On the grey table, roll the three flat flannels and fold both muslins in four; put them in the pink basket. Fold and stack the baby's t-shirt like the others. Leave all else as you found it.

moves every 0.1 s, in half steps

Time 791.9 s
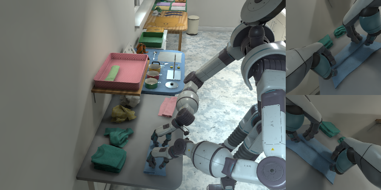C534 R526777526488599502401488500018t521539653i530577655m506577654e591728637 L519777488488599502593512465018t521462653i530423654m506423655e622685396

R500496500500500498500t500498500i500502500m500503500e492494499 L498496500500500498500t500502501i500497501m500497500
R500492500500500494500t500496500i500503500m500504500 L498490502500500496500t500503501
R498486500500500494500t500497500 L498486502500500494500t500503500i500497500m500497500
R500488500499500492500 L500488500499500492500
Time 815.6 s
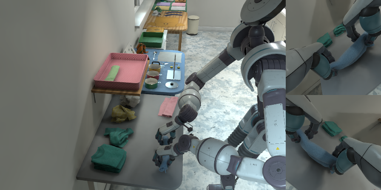C534 R533772526494600501400494497016t522539652i530575654m506576654e594730638 L528773487494600500595506469015t522462653i529427654m506426654e626682394

R490472501502500504500 L490472503
R490472503502500504500 L490472501500500504500
R492480501 L492478501
R496490500
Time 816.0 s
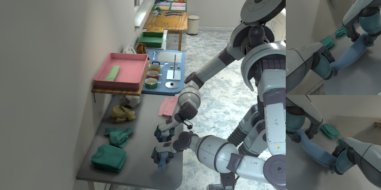C534 R531767526492600502400492497016t522539652i530575654m506576654e592729638 L526767487491600500595508469015t522462653i529427654m506426654e625680393

hold
hold
hold
R490468503500500502500e484488505 L490468503502500502500
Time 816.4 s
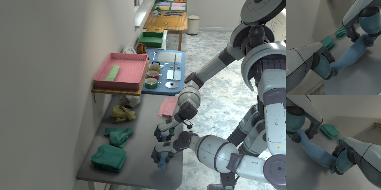C534 R531766526492600502400492497016t522539652i530575654m506576654e592729637 L526767487491600500595508469015t522462653i529427654m506426654e625680393

R480438505500500504500e472478504 L480438505502500504500
R472418508500500506500e466470502 L472418508500500506500
R476424508500500504500e470474500 L477424510500500504500
R476422506500500504500e468474498 L476422508500500504500
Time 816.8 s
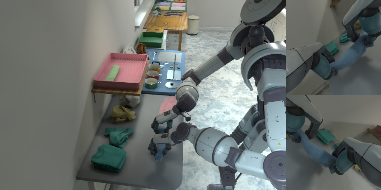C534 R526750527488599502401488497016t522539652i530575654m506576654e586724638 L520751489488599501594512469015t522462653i529427654m506426654e622674391

R476420506502500504500e468472496 L474420506500500506500
R474420506502500506500e468470496 L474420508500500506500
R472420508e468468496 L474422508500500504500
R472422508500500504500e468468498 L473422510502500504500
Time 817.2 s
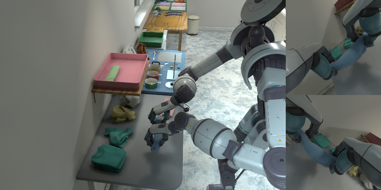C534 R520734529485599502401485497015t522539652i530575654m506576654e580718637 L515735490485599501594515469015t522462653i529427654m506426654e619669391

R471420510500500506500e466466498 L469420512502500506500
R467420514e466464500 L467420514500500506500
R463418517502500504500e468462502 L465420518500500504500
R461416519502500506500e468458504 L461418521500500504500
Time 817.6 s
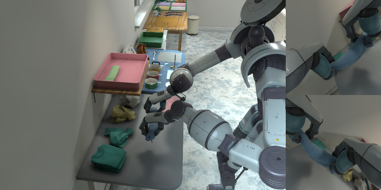C534 R513718532481598503402481496015t522539652i530575654m506576654e573710638 L508718494481598502593519469015t522462653i529427654m506426654e615668392

R459416521500500506500e468456506 L457418523500500506500
R459420523500500504500e468458508 L457420523500500506500
R458416525500500504500e468456506 L457416523500500506500
R458418525500500506500e472454508 L458416525
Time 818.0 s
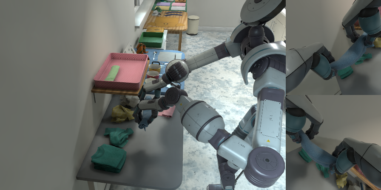C534 R505701536478598504402478496015t522540652i530575654m506576654e567702639 L499702498478597503593522469015t522462653i529427654m506426654e606674396

R456420527500500506500e475454510 L458420527500500506500
R456424531500500506500e479456513 L456424533500500506500
R456430537500500504500e483460519 L456432537500500506500
R457438547e488464527 L455440547
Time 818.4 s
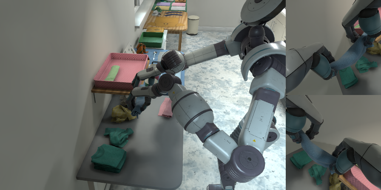C534 R496686543475597504403475496015t522540652i530575654m506576654e562693641 L491686505474597503592525469015t522462653i529427654m506426654e593679404

R456446557e494466534 L456448555500500500500
R454456565e501472540 L454458565
R455460569e505474544 L455460571
R457468573500500498500e507478546 L457468575500500500500
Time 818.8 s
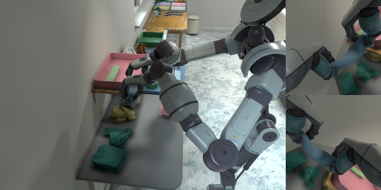C534 R487677556475597504403475496015t522540652i530575654m506576654e562686649 L481678518475597503592524469015t522462653i529427654m506426654e576683419

R457468575e509478545 L457468575
R459468577e511478547 L459470575500500500500
R463476577 L463476575
R469484578498500498500 L469486576500500498500
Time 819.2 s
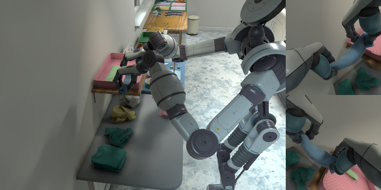C534 R479672572476597504403476496015t522540652i530575654m506576654e564682658 L473673534476597503592524469015t522462653i529427654m506426654e560684435

R473488580498500496500 L473490580500500496500
R477494580500500494500 L477494580500500496500
R482500581500500494500 L479500580498500496500
R483502579498500494500e527492546 L481504579498500496500e459492571
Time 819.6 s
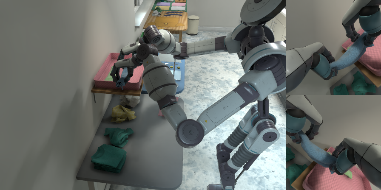C534 R474671588480598503402480496015t522540652i530575654m506576654e568681667 L469672550480598502593520469015t522462653i529427654m506426654e550684450

R484502581e527490546 L484504581500500496500e461490571
R484502581500500496500 L486504581500500494500e465490573
R486506581500500494500 L486504581500500494500e467492574
R483504579500500494500 L483504579500500496500
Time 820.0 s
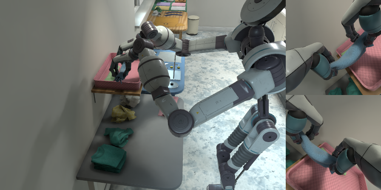C534 R471671604484599503401484496015t522540652i530575654m506575654e574679676 L466672566484599502594516469015t522462653i529427654m506426654e542682465

R483508579500502494500 L483508577500500496500
R485514575500502494500 L485518575500500496500
R485520573498500494500t500503500 L485520573500500496500
R487532567497500492500 L487534567499500492500
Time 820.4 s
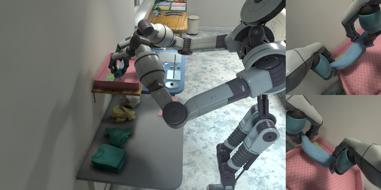C534 R468675620489599502401489497015t522540653i530575654m506575654e579678682 L463676582488599501594512469015t522462653i529427654m506426654e538681480

R488542563499500490500i499498500m500499500 L486544561499500490500m500502500
R488552557499500490500t500503499i499497500m500498500 L488554555499500488500
R489556551499500490500t500504499 L489556549499500490500
R492538533i500497499 L494538532500500494500i500503499e498502526
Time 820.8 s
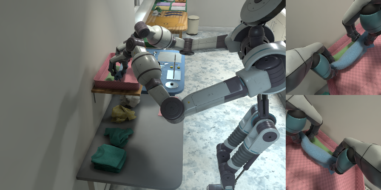C534 R466685631496600501400496497013t522541653i529574654m506574654e583681685 L461687593496600500595504469014t522462653i529428654m506427654e537683491

R497514512500500498500i500497499m500498499 L497514512t500495499
R502498498500500500500
Rm500499500 L502500496500500500500
Li500503500
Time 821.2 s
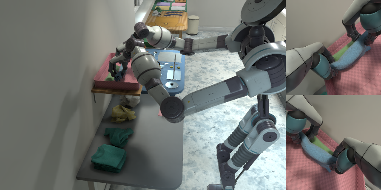C534 R466686631496600501400496497012t521541653i529573654m506573654e583681686 L461687593496600500595503469014t522462653i529428654m506427654e537682492

hold
R498502504t500504499 Li500504499m500502499
R498502502 L498500502t500494499
hold
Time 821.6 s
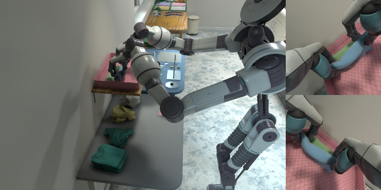C534 R466686632496600501400496497011t521542652i529573654m506574654e583681686 L460687594496600500595503469014t522462653i530429654m506427654e537682492

hold
hold
hold
R502506502 L502506500m500502500
R502512502 L504512500
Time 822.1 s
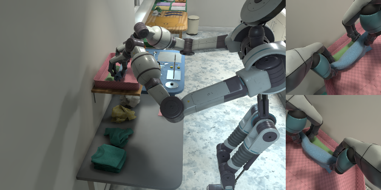C534 R466686631496600501400496497011t521542652i529573654m506574654e584681686 L460688593496600500595503469014t522462653i530428654m506427654e537682492

R504518500 L504518500500500502500
R504516500500500502500 L502518500i500504499
R502516500 L502518500500500502500m500502499
R502514502500500502500 L502514502
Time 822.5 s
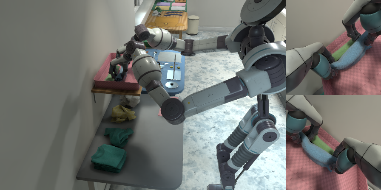C534 R467690631495600501400495497011t521542652i529573654m506574654e585683686 L461691593495600500595505469014t522462653i530428654m506428655e538685491

R498516502 L500514502
R496514502 L496514502m500502499
R494514502 L494514500
R494512502 L492512501
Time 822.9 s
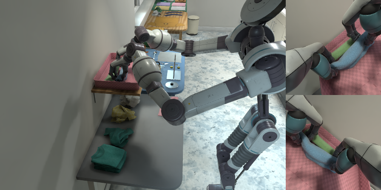C534 R466693632495600501400495497011t521542652i529573654m506574654e586684686 L461694594495600500595505469013t522462653i530428654m506428654e538686491

R494514502 L494514500
R494512500e500498502 L494514502
R494512500 L496514502
R494510502 L494510500
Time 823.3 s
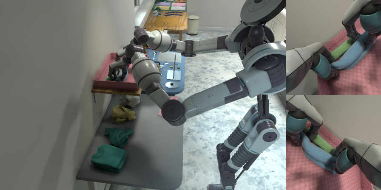C534 R465695632495600501400495497011t521542652i529573654m506574654e586684686 L459697594495600500595505469013t522462653i530428654m505428654e539687492

R494512502 L496512500
R494512500 L496512500
R496512500 L496512500
R496512500 L494510500
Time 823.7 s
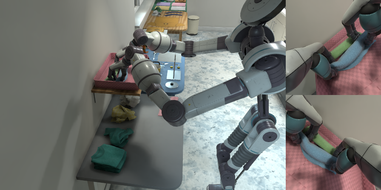C534 R464698632495600501400495497011t521542652i529573654m506574654e586685686 L458699594495600500595505469013t522462653i530428654m505428654e539688492

hold
L498504500
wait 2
L500502500
R502500500t500498500i500503500m500504500 L502502500t500499499i500498500m500496500
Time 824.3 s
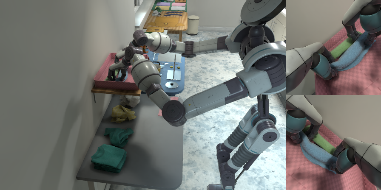C534 R463699632495600501400495497011t521542652i529573654m506574654e586686686 L458700594495600500595505469014t522462653i530428654m505428654e539688492

Rt500488501i500513501m500514501 L502502498500500502500t499509500i500486501m500486501
R504500500500500502500t500481501i500519501m500519501 L504502498t499515500i500480500m500485500
R504500500t500483500i500516500m500515500 Lt500516501i500481500m500482500
R504500500t500487500 L504502500t500514501i500490500m500489500
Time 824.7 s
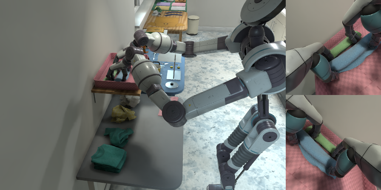C534 R464698632494600501400494497049t521523653i529592655m506593655e587686686 L459699594494600500595506469047t521475653i530407655m505408654e539689491

R502500500t500491500 L504502500t500510500i500497500m500495500
R502502500 Lt500507500
R502500500 L504504500500500502500
R504500500500500502500t500499500 L504502500t500504500
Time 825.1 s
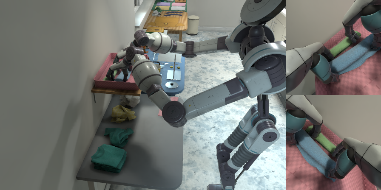C534 R465698632494600501400494497056t521517653i530594654m506594655e587686686 L459699594494600500595506469054t521480653i530406655m505406654e540689491

Rt500501500 L504502500t500503500
R504500500t500502500 L504502500t500502500
Rt500502500 L504502500t500501500
R502500500t500502500 L504502498500500502500t500497500i500503500m500501500
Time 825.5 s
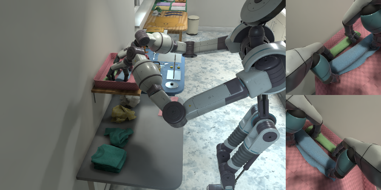C534 R466698632493600501400493497054t522519653i530594654m506594655e588687687 L460699594494600500595506469055t521481653i530406655m505406654e540689491

Rt500502500 Lt500493500i500505500m500502500
Rt500502500
R500500500t500502500 Lm500502500
Lt500497500i500502500m500503500
Rt499502500
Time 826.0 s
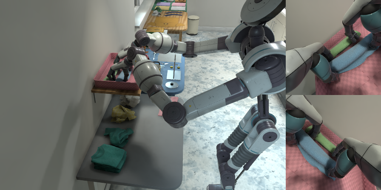C534 R466698632493600501400493497052t522521653i530594654m506594655e588687687 L460699594493600500595507469045t521476653i530411655m505409654e540689490

R498500500t499499500i500502500m500502500 Lt500499500
R500494500 L500496500t500501500i500498500m500499500
R500488500t500498500 L500490500t500503500i500494500m500495500
R502484500t500498500 L500484502t500505500i500493500m500494500
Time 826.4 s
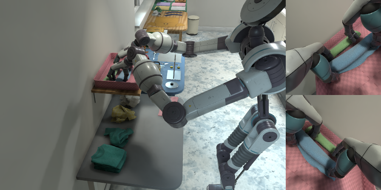C534 R466697632493600501400493497054t521521653i530596654m506596655e588686687 L460699594493600500595507469047t521476653i530409655m505408654e540689490

R502484500 L502482502i500495500
R502484500 L502482500
R502482500 L502482500
R504472500 L504472500
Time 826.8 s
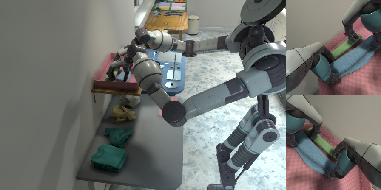C534 R466694632493600501400493497056t521520653i530596654m506596655e587685687 L461695594493600500595507469055t521480653i530404655m505404654e539688491

R506462500500500502500 L506462500
R506454500 L506454500500500502500e490476499
R508456497 L508456499e490476499
R508456497 L508456497500500502500e490478499
